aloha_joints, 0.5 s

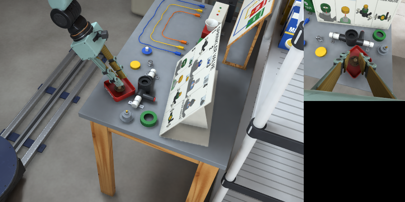R joints -38 51 124 -144 31 -5, 704 404 71, 57 6 -82, 11 -99 0, 35. Torso joints 228. Camera 1111 -443 1083, -18 60 -78, 93 36 6
[-0.671, 0.883, 2.172, -2.507, 0.533, -0.084, 0.20, 0.228]

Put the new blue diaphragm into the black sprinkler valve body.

[-0.768, 0.845, 2.066, -2.312, 0.426, -0.297, 0.20, 0.228]
